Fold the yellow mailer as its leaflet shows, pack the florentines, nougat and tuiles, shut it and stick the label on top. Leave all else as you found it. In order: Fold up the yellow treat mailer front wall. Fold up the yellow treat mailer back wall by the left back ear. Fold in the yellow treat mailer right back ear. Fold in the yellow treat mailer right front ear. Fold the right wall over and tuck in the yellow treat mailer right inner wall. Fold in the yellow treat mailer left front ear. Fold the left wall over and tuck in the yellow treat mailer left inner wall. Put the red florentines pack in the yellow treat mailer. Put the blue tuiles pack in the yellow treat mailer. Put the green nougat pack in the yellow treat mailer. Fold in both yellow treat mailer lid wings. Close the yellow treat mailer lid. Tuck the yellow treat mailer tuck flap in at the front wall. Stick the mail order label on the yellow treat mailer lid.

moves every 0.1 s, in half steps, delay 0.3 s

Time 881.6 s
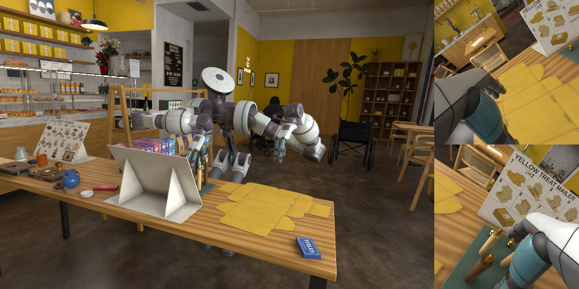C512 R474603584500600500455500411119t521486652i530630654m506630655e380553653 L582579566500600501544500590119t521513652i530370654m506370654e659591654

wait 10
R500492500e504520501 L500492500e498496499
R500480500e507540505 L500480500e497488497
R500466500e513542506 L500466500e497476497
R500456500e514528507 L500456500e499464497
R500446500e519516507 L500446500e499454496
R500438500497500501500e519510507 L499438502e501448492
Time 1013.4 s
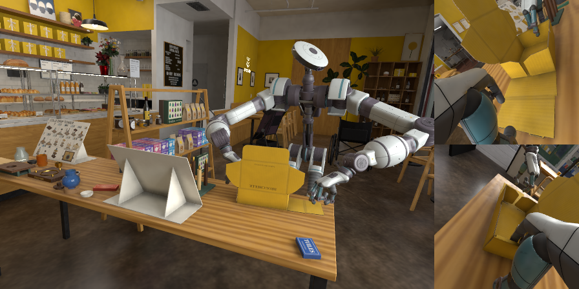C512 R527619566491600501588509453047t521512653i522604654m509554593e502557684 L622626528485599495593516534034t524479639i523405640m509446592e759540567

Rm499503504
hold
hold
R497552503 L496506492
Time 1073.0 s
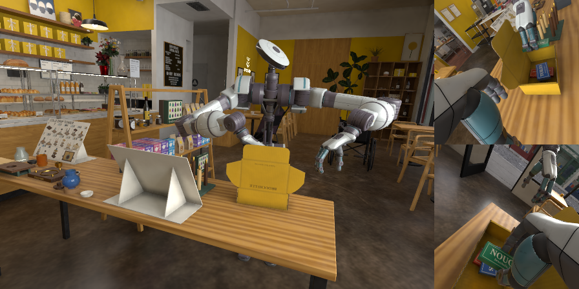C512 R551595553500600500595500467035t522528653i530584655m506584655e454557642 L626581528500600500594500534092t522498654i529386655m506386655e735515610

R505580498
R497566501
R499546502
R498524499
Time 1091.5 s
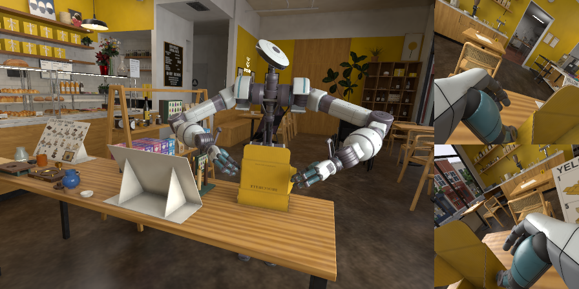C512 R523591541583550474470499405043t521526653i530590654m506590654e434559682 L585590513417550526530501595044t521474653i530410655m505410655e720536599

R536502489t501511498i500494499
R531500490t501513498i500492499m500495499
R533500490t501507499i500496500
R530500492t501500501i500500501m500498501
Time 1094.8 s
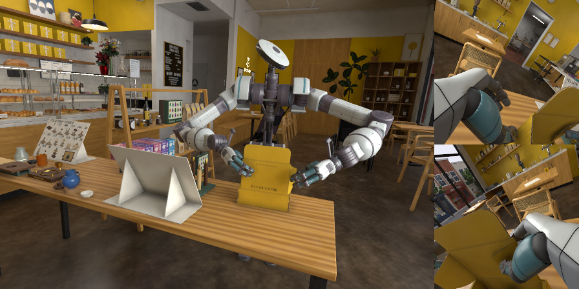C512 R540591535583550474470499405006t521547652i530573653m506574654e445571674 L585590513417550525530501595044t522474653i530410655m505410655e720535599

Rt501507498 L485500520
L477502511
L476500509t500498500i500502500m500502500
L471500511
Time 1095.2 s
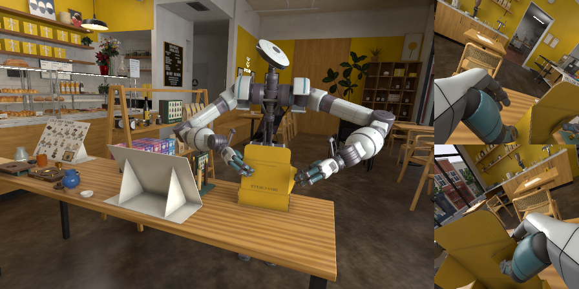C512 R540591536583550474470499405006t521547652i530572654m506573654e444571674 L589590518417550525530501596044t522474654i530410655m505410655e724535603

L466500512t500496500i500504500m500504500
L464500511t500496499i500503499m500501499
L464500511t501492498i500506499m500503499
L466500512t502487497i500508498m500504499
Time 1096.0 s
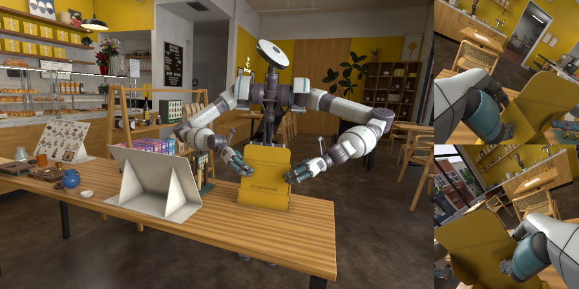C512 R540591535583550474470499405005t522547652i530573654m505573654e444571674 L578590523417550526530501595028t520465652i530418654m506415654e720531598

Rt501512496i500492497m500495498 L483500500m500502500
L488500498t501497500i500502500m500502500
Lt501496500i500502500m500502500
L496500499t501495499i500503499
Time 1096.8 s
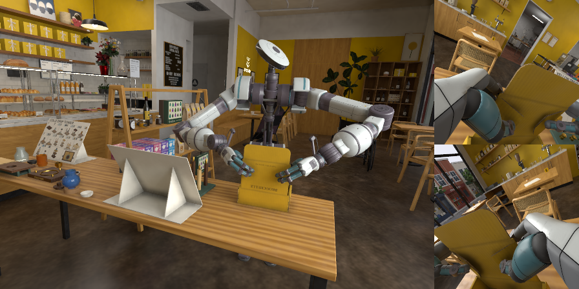C512 R540591536583550474470499405004t522547652i530572654m506572654e444571674 L571590524417550525530501595022t521462652i530421654m506418654e716527593

Lt501494499m500502500
Lt501493498i500504499m500503499
Lt501493498i500505498m500503499
Li500505499m500503500
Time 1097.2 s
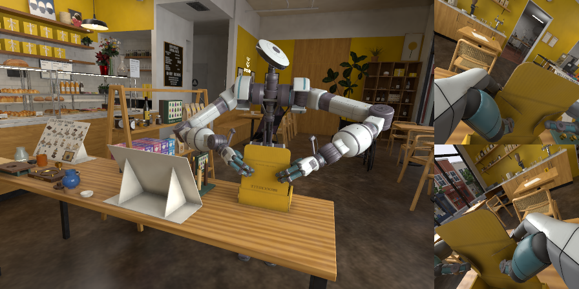C512 R540591535583550474470499405005t522547652i530572654m506572654e445571674 L571590524417550525530501595014t521457651i529425653m506421653e716527593

Lt500495499
Lt500495499i500505499m500502500
Lt500493498i500506498
Lt501492498i500507498m500503499
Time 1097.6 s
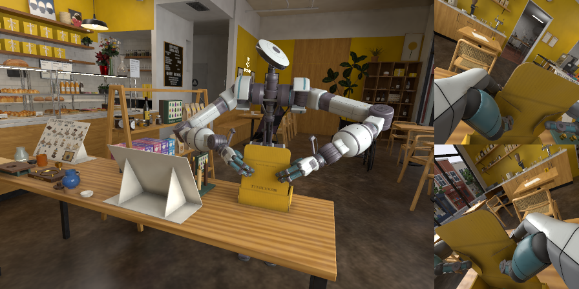C512 R540591536583550474470499405005t522546652i529572654m506572654e445571674 L571590524417550525530501595007t522453651i530427653m506425653e716527593

Rt500506498i500496499 L501500498500502500500t501493498i500506498
R502502505502506501500t500502500i500499500m500499500 L501500492500508500500t500495499i500505499m500502500
R501502509502514501500t500499500i500501500m500501500 L507500486502512501500t500496499i500504499m500501500
R498502512500512500500e511524523 L515500488502510501500t500498500i500501500
R492500512t500501500i500499500m500499500 L519500494t500498499i500499500
R483498511t500501500 L520500496t500499499m500499500
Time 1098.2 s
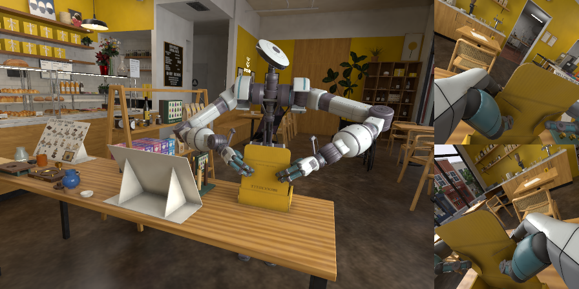C512 R540591536582550473469500405006t522546652i529572654m506572654e445572674 L571590524418550527532501595006t522453651i530428653m506426653e716530594

R481500512t500500499i500500499m500500499 L522502499t500498500i500501500m500500499
R478500514t500496499i500504499m500504499 L524500498t500499500i500501500m500500499
R478500516t500499499i500501499m500501499 L527500497t500500499i500499499m500499499
R477500517t500497500i500503500m500503500 L529502495t500503499i500496499m500495500
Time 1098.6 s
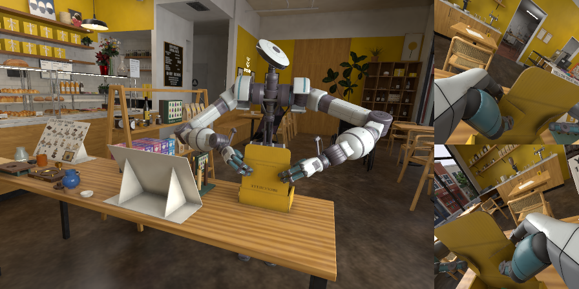C512 R539591538581550468464500407009t522544653i529574655m505574655e446574678 L574590522419550531536500593007t522454651i530427654m505426653e716536596

R478500516t500496500i500503500m500503499 L530500493t500501499i500499499m500498500
R478500514t500491500i500507500m501508499 L527500495t500504500i500496500m500496501
R477500511t500489501i500509500m501510500 L523500493t500509501i500492501m500494501e510496508
R480500510t500493501i500506500m500506501 L522500493t500513501i499489501m500493501e507496505
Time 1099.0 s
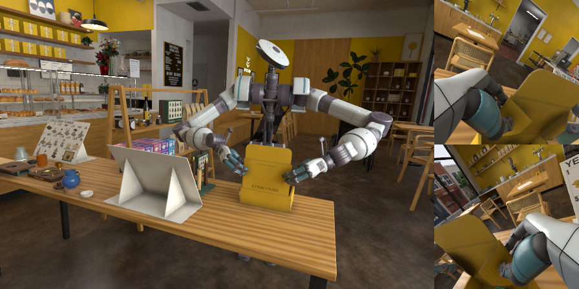C512 R534591541581550468464500407016t521541652i529577654m505577654e443572682 L579590522419550531536500593012t522457651i530424653m505423653e719537599

R480500508 L520498492i500493501e506498506
R483502507 L517500495t500505501i500498500e506504508
R483500507 L517500493t500501501i500501500
R480502508 L519504494
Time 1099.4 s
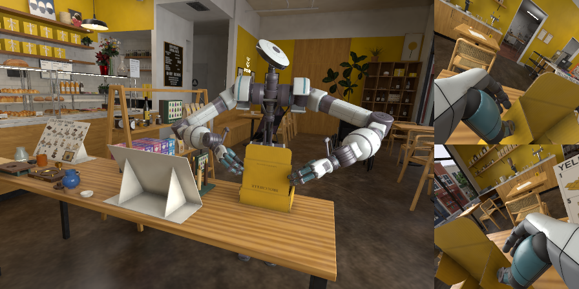C512 R530591543581550468464500407035t521530653i530586654m506587654e439568685 L584590520419550531536500593029t521465652i530416654m505416654e721537601

R476500509 L524500491
R464500513 L537498485
R454492518501500503500 L547500480498502499500
R456458517502500511500 L538502475492514497500
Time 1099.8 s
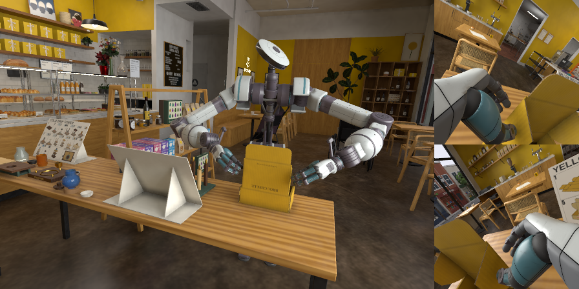C512 R526591545581550468464500407036t521530653i530586654m506586654e437566688 L588590519419550531536500593036t521470653i530414654m505414654e722538603

R469420510505500523500 L522506474484526497500
R485398501507502530500e476442477 L512510472480534495500e459526471
R502398494508502530500e485450459 L512510470480536495500
R522400484508502530500e498464434 L513508469480536495500
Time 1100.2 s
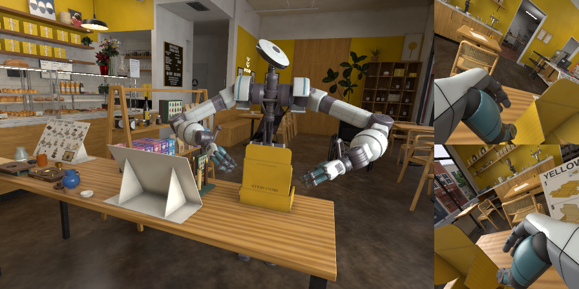C512 R518588548579552469464499407036t521530653i530586654m506586654e432558692 L596590515420551533539502592036t521470653i530414654m505414654e724540605

R539404478508500530500 L510510470479536495500
R552408472508500532500 L507510473479536495500
R560414468508500532500t500501500m500499500 L503510473479534493500t500502500i500498500m500497500
R569432465507500528500i500499500 L495512477481534493500t500506500i500494500m500494500
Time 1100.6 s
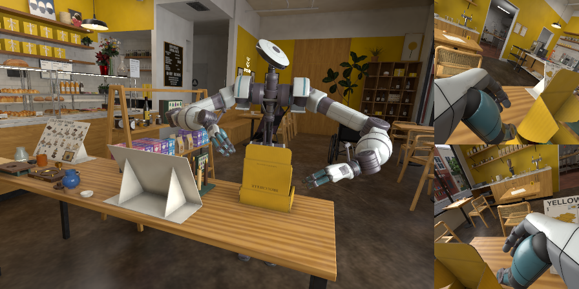C512 R517568547566569470463496407036t521530653i530586654m506586654e429549684 L599592510431558543560512579035t521470653i530414654m505414654e715545599

R578454466507502523500 L488512481481536493500t500509500i500491500m500491500
R586480464504502518500e558492387 L479514488480536495500t500511500i500490500m500490500
R594496461503500516500e566496394 L474512491479536495500t500511500i500489500m500489500e430490457
R600506461503500516500e573500398 L463514496479536493500t500511500i500489500m500489500e428486458
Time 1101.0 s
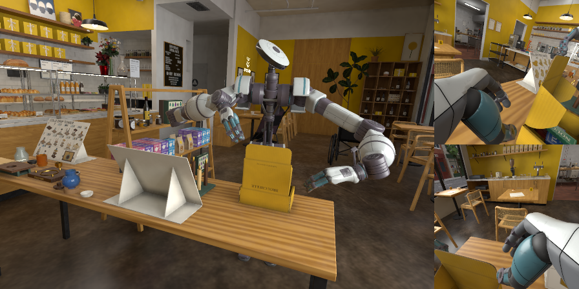C512 R528552541550583474463493407035t521531653i530586654m506586654e436545661 L600594505445567549578520559040t521472653i530412654m505411654e702547591

R597508464502500513500e575502407 L454514497479534493500t500511500i500490500m500490500e423486460
R563506477 L451522502479536493500e419492464
L449520499479536495500e416490467
L447518501479536495500
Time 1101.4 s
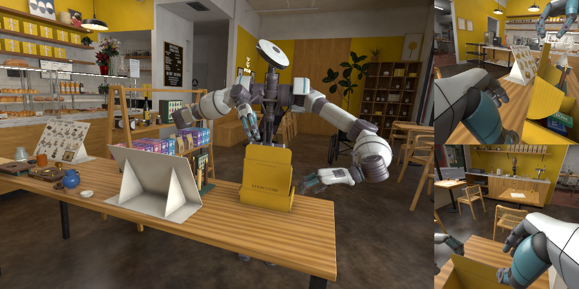C512 R546550533540589477464492407034t521531653i529585654m506585654e449545639 L596597503460576551591525535067t521485653i530398654m505398654e688546582

R495498502500500500500 L444518504479534493500
L443522506479534493500
L443524506481534493500
L441526511482532496500
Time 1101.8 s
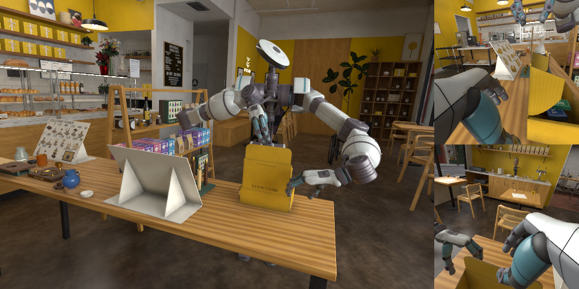C512 R554551530537590477464491407034t521531653i529585654m506585654e455545632 L587602503475584547597525507080t521493653i530392654m505392654e671545575

L438526521484528497500
R497500501 L436530537489518496500e473506499
L434532551e498516506
L428534560e507526509
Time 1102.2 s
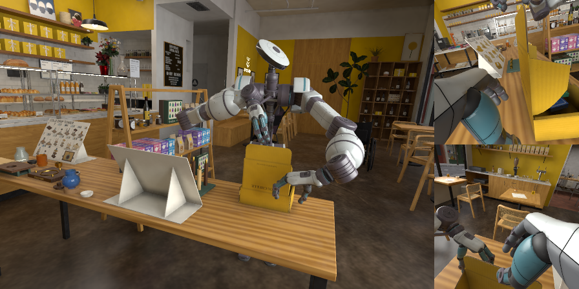C512 R554551530536590477464491407034t521531653i529585654m506585654e455545631 L576607504488591540596521482080t521493653i530392654m505392654e654543571

L428536562e504532512
L450524540e502520507
L480510516
hold
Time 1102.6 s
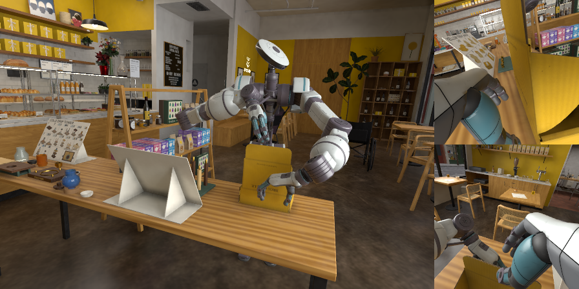C512 R554551531537590477464491407034t521531653i529585654m506585654e455545632 L562614513493593536595517473080t521493653i530392654m505392654e651546572

hold
hold
hold
hold
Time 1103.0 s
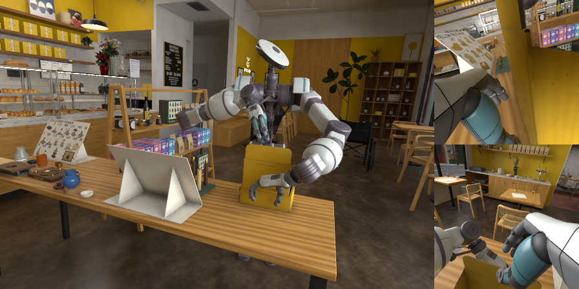C512 R554551531537590477464491407034t521531653i529585654m506585654e455545632 L556617519493593536595517473080t521493653i530392654m505392654e651549573

R498502499
hold
hold
hold
R505522504497502501500t500502500i500498500m500498500 L504502508500502500500
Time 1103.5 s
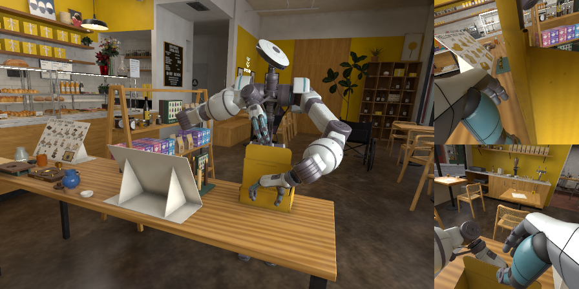C512 R554551531537590477464491407034t521531653i529585654m506585654e455545632 L556617518493593536595518473080t521493653i530392654m505392654e651549573

R507544509496504501500t500504499i500499500m500499500 L508504513500504500500
R511560512495506502500t500501500i500501500 L511506517500504500500
R509554511495504502500t500501500i500501500 L509502516500504500500
R508536507t501505499i500497500m500498500 L507502511
Rt500500501i500500501m500499500
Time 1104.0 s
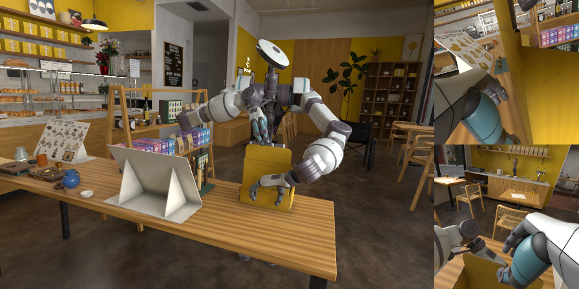C512 R554555531536590476463490408031t521532653i529584654m506584654e455548633 L557617520493593536594518472080t521493653i530392654m505392654e652549573

Rt500501500i500501500
Ri500499500m500499500
Rt500504500i500495500m500496500
Rt500504500i500496500
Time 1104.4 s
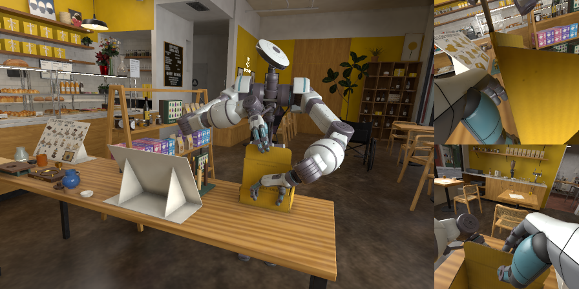C512 R556563533534590473461487409028t522535653i529584655m506583654e456552635 L558617522494593536594518470080t521493653i530392654m505392654e655550574

Rt500504500i500495500m500496500
Rt500504500i500495500m500496500
Rt500504500m500496500
Rt500504500i500495500m500496500
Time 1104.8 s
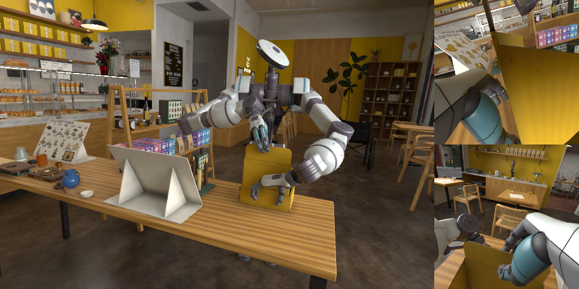C512 R556563533534590473461487409022t522538653i529580655m506579654e456552635 L558618522494593536594518470080t521493653i530392654m505392654e655550574

Rt500504500i500495500m500496500
Rt499504500i500495500m500496500
Rt499504500i500494500m500495500
Rt500504500i500494500m500495500
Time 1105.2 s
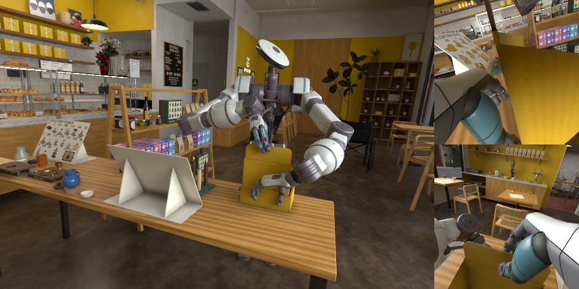C512 R555563533534590473461487409012t522542653i529575655m506575654e456552635 L558618522494593536594518470080t521493653i530392654m505392654e655550574

Rt500504500i500498500m500495500
R499500502497502501500t500504500m500495500
R501502503487502506500t500504498i500495498m500499499e495502509
R502504505475500510500t501512495i500489496m500497498
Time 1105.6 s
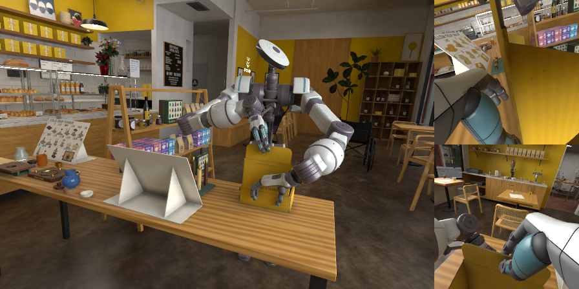C512 R555563533534590473461487409001t521547653i529569655m506569654e456552635 L558618522494593536594518470080t521493653i530392654m505392654e655550574

R504504508468500512500t502520492i500484494m501495496
R503504510466500513500t503522492i499484494m501494497
R504504508465500515500t502521492e495526521
R504508508465500515500i499483493
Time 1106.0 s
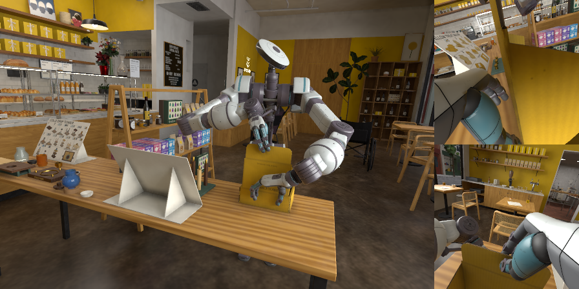C512 R556563533530588463462475411000t522549653i530568655m506567654e456553637 L558617522494593536594518470080t521493653i530392654m505392654e654549574

R504510508468500512500
R502512505473500512500
R504516506473500512500e502526524
R506520508470500513500e502528526
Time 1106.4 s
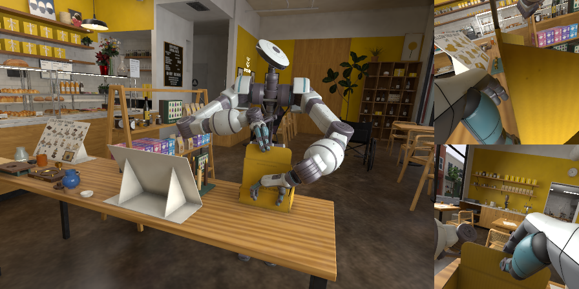C512 R556563534521579443466452420000t522550652i529569655m506567654e455558641 L558618522494593536594518470080t521493653i530392654m505392654e655550574

R507524511470500513500e503534528
R506530513470500513500e507540530
R506534513469500515500t500518493i499479491e508540530
R507538511468500514500t501518492i499481492e508538530
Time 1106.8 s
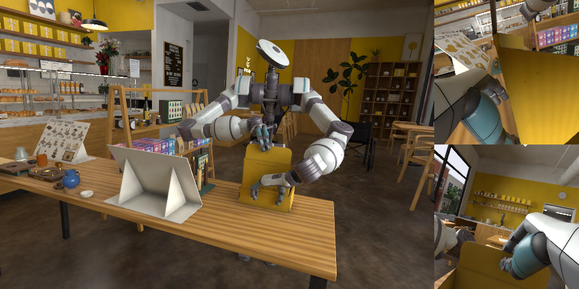C512 R556564535515568428470434431000t523551652i530570656m506567654e455564646 L558617522494593536594518470080t521493653i530392654m505392654e654550574

R507540511470500513500
R508540513472500514500
R508540513473500512500
R506540513473500512500
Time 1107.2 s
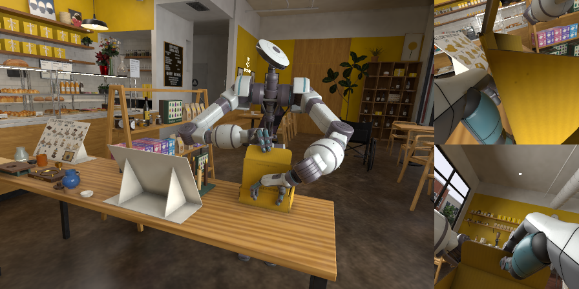C512 R558567538510552415477418447000t523553651i530570655m506568654e456571652 L558617522494593536594518470080t521493653i530392654m505392654e655550574

R505538510477500511500e510522514
R504536506480500508500e507514509
R503536503483500507500t502519493i499484494
R501534503485500507500
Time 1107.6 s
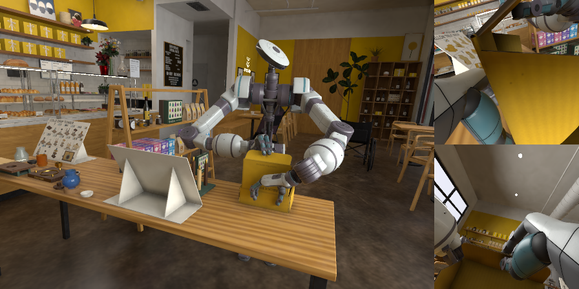C512 R559573542506535407484408464000t522551651i530569655m506569654e458577657 L558617522494593536594518470080t521493653i530392654m505392654e655550574

R500534500485500507500
R499528496487500506500
R498522495
R499514496500500500500t504522491i500487495m500490496
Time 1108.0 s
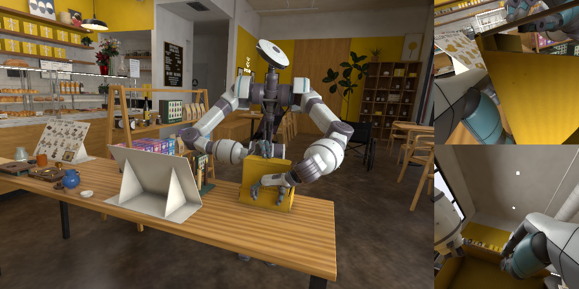C512 R560578543504523403490403476000t522550652i529567655m506570655e460580659 L558617522494593536594518470080t521493653i530392654m505392654e655550574

hold
hold
hold
hold
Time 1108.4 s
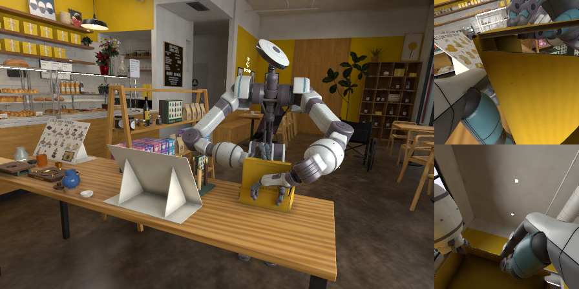C512 R560580543504517402492402482000t521549653i529567655m506571655e461582659 L558617522494593536594518470080t521493653i530392654m505392654e655550574

L499502497
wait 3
R501502498500500500500 L501502498
hold
hold
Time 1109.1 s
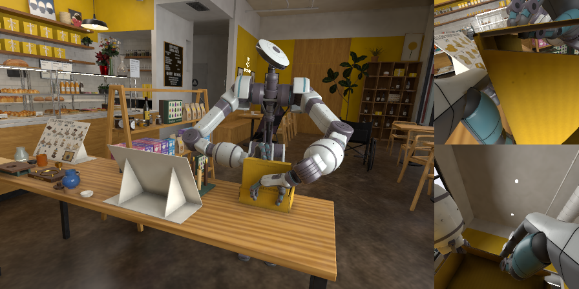C512 R560580543504517402493402482000t521549652i530567655m506571655e461582659 L558618522494593536594518470080t521493653i530392654m505392654e654550574

R499504497
R500500500500500500500
hold
hold
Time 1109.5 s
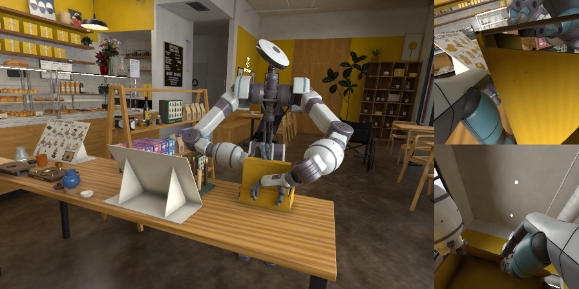C512 R560579543503516401493402483000t521550652i530567655m506570655e461582659 L558618522494593536594518470080t521493653i530392654m505392654e654550574

Rt505522491
hold
Rt502511496i500494498m500495498
Rt499500500i500499500m500499500
Rt500499500i500501500m500501500
hold
Rt500500499i500501500m500501500
Rt500499500
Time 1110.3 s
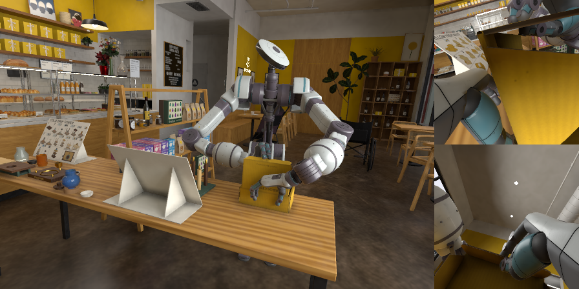C512 R560579543503516401493402484000t522549653i530568655m506570655e461582659 L558618522494593536594518470080t521493653i530392654m505392654e654550574

Rt500495500i500504499m500504499
Rt500496500m500504499
Ri500503499m500504499
hold
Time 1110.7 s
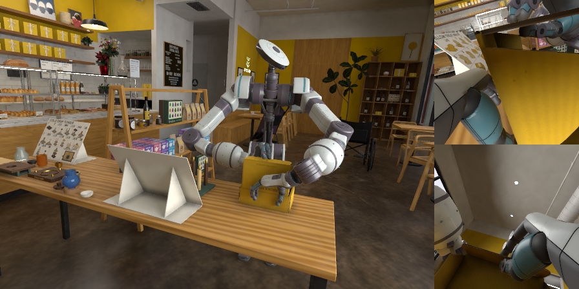C512 R560579543503516401493402484003t521548652i530570655m506573655e461582659 L558618522494593536594518470080t521493653i530392654m505392654e654550574

R504502508512502496500t500495501i499505499m500504500
R512500525527504488500t500491501i499508499m501507500
R520494541537506485500t500488501i499512499m501511500e504512514
R522482546539506486500t500488500i500514499m501513499e505508504
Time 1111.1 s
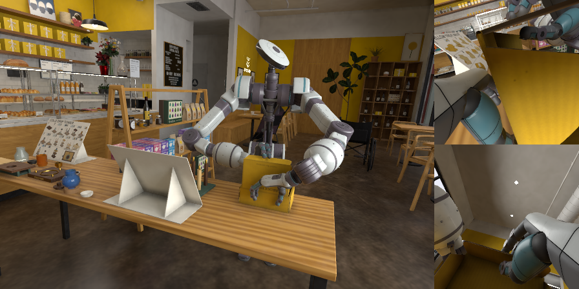C512 R560579543503516401493402484012t521544652i530576655m506578654e461582659 L558618522494593536594518470080t521493653i530392654m505392654e654550574

R519466538539506486500t500490500i500513499m500512499e505500491
R515450529539502486500i501504500m500508499e505494480
R511438518537500485500i501497501m500502500e505484468
R507440515537500485500m499495501e507480460
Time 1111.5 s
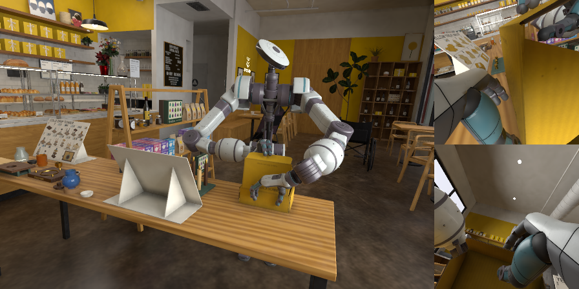C512 R563578550502537407484408463037t521532653i529589654m506590654e462584661 L558618522494593536594518470080t521493653i530392654m505392654e654550574

R505440504537500485500m499493501e511474451
R501444492538500483500e513470445
R495448479538500483500m500497500e512466441
R491450471537500485500e512462441
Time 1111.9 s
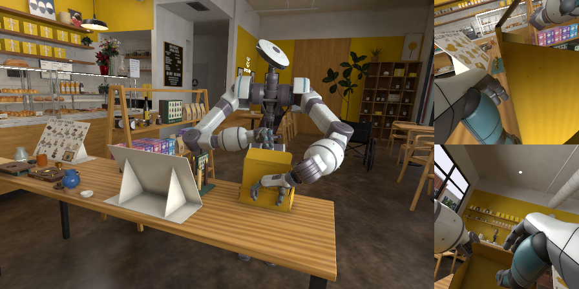C512 R565568555507559420475423441047t521526653i530591654m506596654e463581656 L558618522494593536594518470080t521493653i530392654m505392654e654550574

R487458464539500486500e513460445
R484468454539500486500e511460451
R477490439538500483500e507468460
R468508417538500483500e507474467
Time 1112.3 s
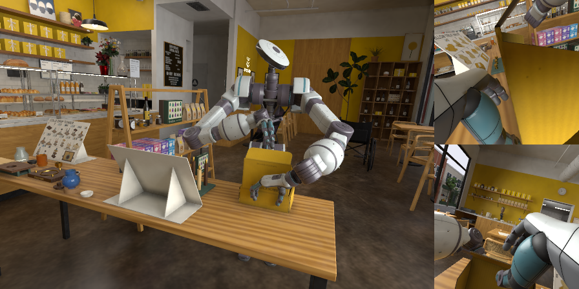C512 R565559552514577438467444424044t521526653i530590654m506590654e465575645 L558618522494593536594518470080t521493653i530392654m505392654e654550574

R460522401538500483500e509476469
R458524394535500485500e514474465
R466522416527500488500e514480471
R482512455e507490486
